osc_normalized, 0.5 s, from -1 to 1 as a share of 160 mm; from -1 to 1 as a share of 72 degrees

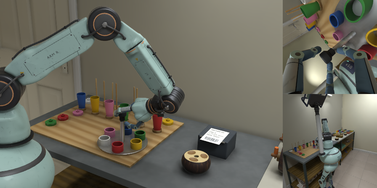R 373 -188 134, 7 87 -49, -89 -17 -42, 50, tips 0 -34 147, 26 15 146, -29 17 147. Base. Camera -617 -914 683, 79 51 -35, 55 -84 1

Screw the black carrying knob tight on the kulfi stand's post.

[0.001, -0.001, 0.028, -0.177, 0.009, -0.001, 0.28, 0.000, 0.000, 0.000, 0.003, 0.007, 0.002, 0.000, 0.000, 0.000, 0.000, 0.000, 0.000]
